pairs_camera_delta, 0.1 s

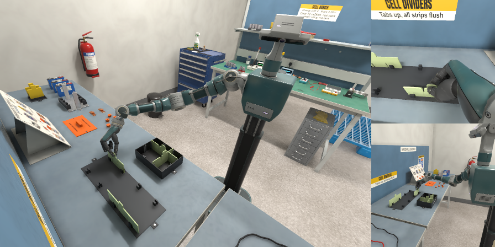R -363 153 857, 28 96 7, -80 27 -53, 0, tips 15 40 124, 17 51 125, 6 43 71, -10 40 63, -21 39 56. Base. Camera 720, 8 -82 -56

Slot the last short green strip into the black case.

position x=+0 y=-5 z=-3 thumb thumb_x=+4 thumb_y=+27 thumb_z=-13 index index_x=+6 index_y=-28 index_z=-16 middle middle_x=+0 middle_y=+0 middle_z=-2 ring ring_x=+0 ring_y=+0 ring_z=-2 little little_x=+0 little_y=+0 little_z=-2
